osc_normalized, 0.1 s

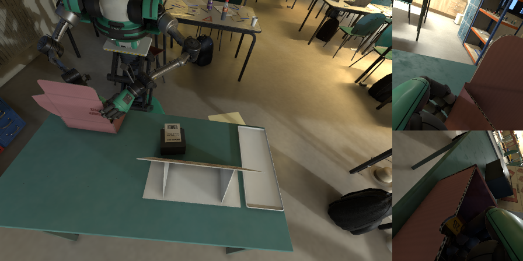R 555 15 810, 38 2 -92, 0 100 2, 0, tips 14 43 123, 22 52 125, 4 51 125, -12 51 122, -28 53 109. L 626 96 952, 8 -85 -53, -100 -9 0, 29, tips 15 -28 123, 21 -70 125, 4 -73 124, -12 -73 122, -27 -75 109. Base. Camera 1165 471 1557, -62 6 -78, -7 99 13

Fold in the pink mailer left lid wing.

[0.000, 0.000, 0.000, 0.000, 0.000, 0.000, 1.00, 0.000, 0.000, 0.000, 0.000, 0.000, 0.000, 0.000, 0.000, 0.000, 0.000, 0.000, 0.000, 0.000, 0.000, 0.000, 0.005, -0.023, -0.003, 0.000, 0.000, 0.000, 0.83, -0.001, 0.007, -0.002, 0.000, 0.000, 0.000, 0.000, 0.000, 0.000, 0.000, 0.010, 0.000, 0.000, 0.013, 0.000, 0.000, 0.000, 0.000]
